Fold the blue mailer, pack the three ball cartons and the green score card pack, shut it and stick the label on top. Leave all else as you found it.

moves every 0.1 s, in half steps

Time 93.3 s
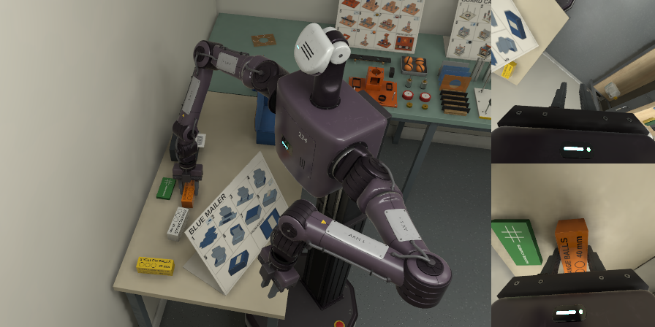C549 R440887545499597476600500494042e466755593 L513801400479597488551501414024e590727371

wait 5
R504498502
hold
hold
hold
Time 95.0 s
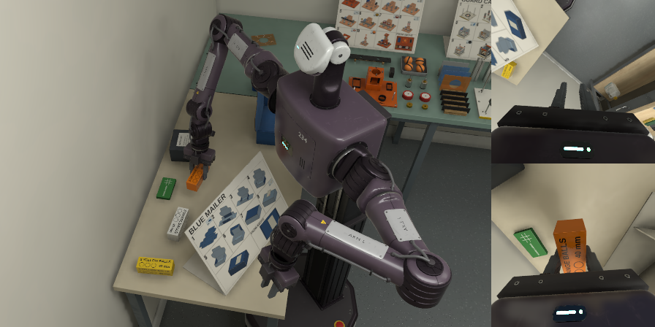C549 R450866549492597477594500466041e481737607 L513801400479597488551500414024e590727371

R634474551498548500500e566442526
R642478555498548500500e560446518
R642482559500548500500e542458508
R636490561500546500500e500480496
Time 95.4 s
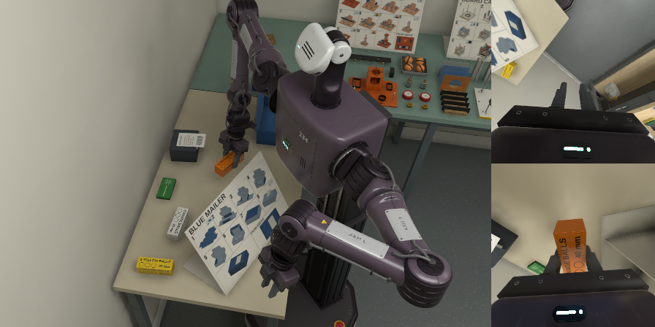C549 R480861562484597481575500434041e494725611 L513801400479597488551501414024e590727371

R624496561500546500500e456514486
R616498564500548500500e432558480
R610498562500548502500e438598480
R610500562500546502500e466622484
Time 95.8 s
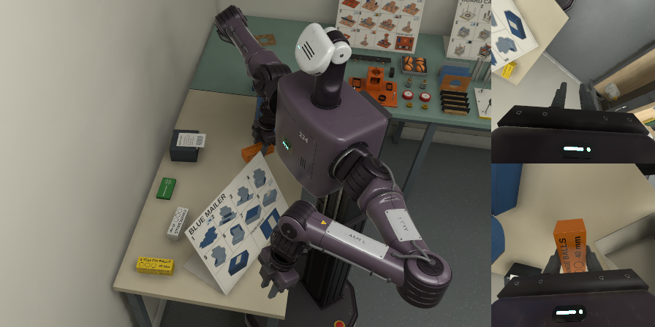C549 R511859577479597490542500409041e482736607 L512801399479597488551501414024e589727371

R602500568500546502500e498614492
R592500578500548502500e528590500
R566500588500538502500e534544508
R540502598500526502500e526512510
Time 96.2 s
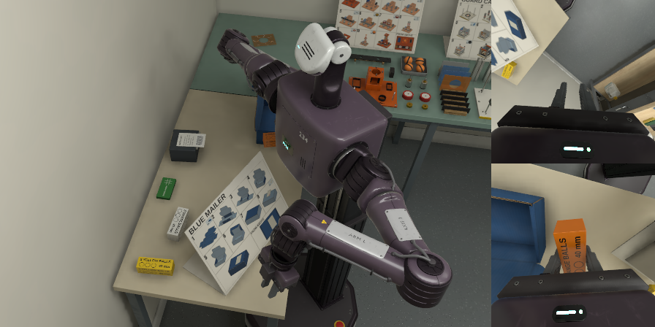C549 R530859595476597497510500401041e486754607 L513800400479597488551501414024e589727371

R524504606500518500500e520496510
R520504608500514500500e522498510
R520504614502512500500
R520506618500512500500
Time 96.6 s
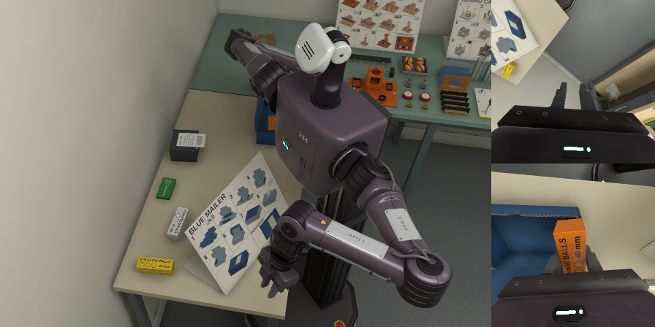C549 R535860619476597500498500400041e491755609 L512801400479597488551501414024e589727371

R516506622500512500500
R515506628502510500500
R511508626502510500500
R506508618502510500500
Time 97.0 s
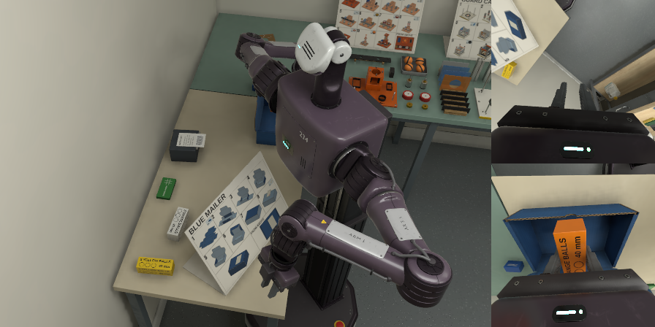C549 R537862647476597501490499401041e501761610 L513801400479597488551501414024e589727371

R504506588502508500500
R502502556502506500500
R502500528
hold
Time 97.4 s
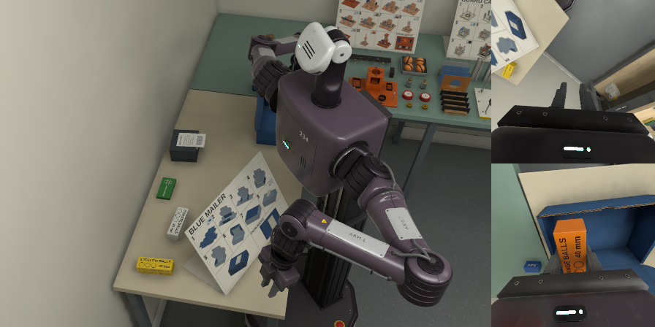C549 R538863661476597503485499401041e510763611 L513800400479597488551501414024e589727371

hold
hold
hold
hold
R500500500
